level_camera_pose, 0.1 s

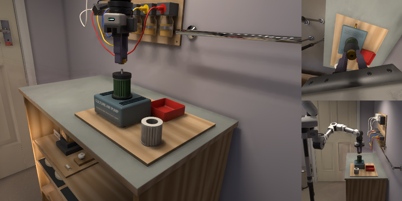R -84 98 617, 0 100 0, 29 -1 96, 27. Camera 294, 1 35 94, 100 -4 0
R479525404500600500529499596027

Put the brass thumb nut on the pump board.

R472522410500600500537499593000
